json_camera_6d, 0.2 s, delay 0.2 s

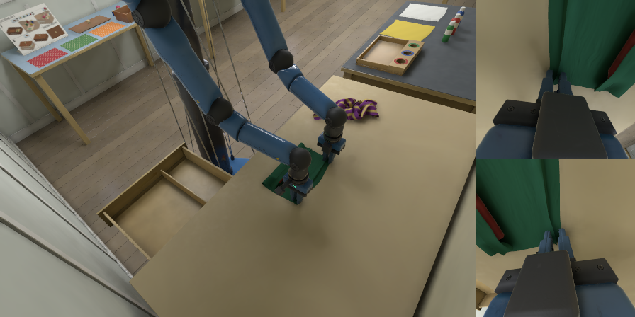R 224 151 1025, 13 66 74, 74 43 -51, 16. L 379 1 1132, 13 66 74, -74 -43 51, 14. Base. Camera 1698, -13 -66 -74
{"right": {"position": [0.224, 0.151, 1.025], "rotation": [0.659, -0.611, 0.438, 0.742, 0.430, -0.515], "gripper": 0.016}, "left": {"position": [0.379, 0.001, 1.132], "rotation": [-0.660, 0.611, -0.436, -0.740, -0.432, 0.515], "gripper": 0.014}, "base": [0.000, 0.000, 0.000]}

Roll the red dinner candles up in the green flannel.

{"right": {"position": [0.220, 0.151, 1.030], "rotation": [0.659, -0.611, 0.438, 0.742, 0.430, -0.514], "gripper": 0.008}, "left": {"position": [0.376, 0.000, 1.137], "rotation": [-0.660, 0.611, -0.436, -0.740, -0.430, 0.517], "gripper": 0.006}, "base": [0.000, 0.000, 0.000]}
